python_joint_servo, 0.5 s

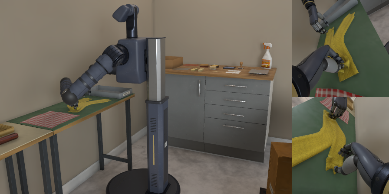R joints 42 38 -40 79 82 -73 -56, 563 -210 43, 0 0 -100, 26 97 0, 46, tips 15 16 125, 21 77 125, 4 78 126, -13 77 122, -28 80 109. L joints 40 34 -57 100 66 -62 -25, 477 59 25, 0 1 -100, -27 96 1, 0, tips 13 -38 124, 19 -51 126, 4 -51 125, -12 -47 122, -27 -49 109. Torso joints 710. Base. Camera -706 1667 585, 36 -90 -25, -93 -37 -2
right.servo_j([0.727, 0.671, -0.705, 1.385, 1.431, -1.275, -0.971])
right.gripper.move(0.046)
right.move_thumb(0.015, 0.016, 0.125)
right.move_index(0.021, 0.077, 0.125)
right.move_middle(0.004, 0.078, 0.126)
right.move_ring(-0.013, 0.077, 0.122)
right.move_little(-0.028, 0.080, 0.109)
left.servo_j([0.697, 0.597, -0.992, 1.752, 1.150, -1.086, -0.443])
left.gripper.move(0.000)
left.move_thumb(0.013, -0.038, 0.124)
left.move_index(0.019, -0.051, 0.126)
left.move_middle(0.004, -0.051, 0.125)
left.move_ring(-0.012, -0.047, 0.122)
left.move_little(-0.027, -0.049, 0.109)
torso.move(0.710)
base.move(0.000, 0.000, 0.000)

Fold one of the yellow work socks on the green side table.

right.servo_j([0.702, 0.659, -0.708, 1.353, 1.423, -1.245, -1.008])
right.gripper.move(0.047)
right.move_little(-0.027, 0.080, 0.109)
left.servo_j([0.697, 0.596, -0.992, 1.751, 1.150, -1.086, -0.444])
left.move_thumb(0.017, -0.061, 0.116)
left.move_index(0.020, -0.038, 0.121)
left.move_middle(0.005, -0.045, 0.123)
left.move_little(-0.028, -0.049, 0.109)
